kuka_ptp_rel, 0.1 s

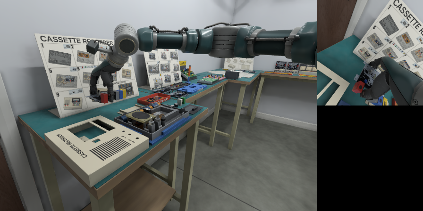R joints 92 22 -92 78 60 -63 56, 693 11 90, 5 2 -100, 99 14 5, 81, tips 16 2 125, 23 98 126, 6 97 125, -10 42 56, -22 42 51. Torso joints 553. Base. Camera 180 279 253, 62 -70 -34, -74 -67 3

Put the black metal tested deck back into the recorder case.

PTP_REL {A1 -0.02, A2 3.65, A3 0.15, A4 5.19, A5 -0.72, A6 -0.91, A7 1.38}
GRIP(66.2)
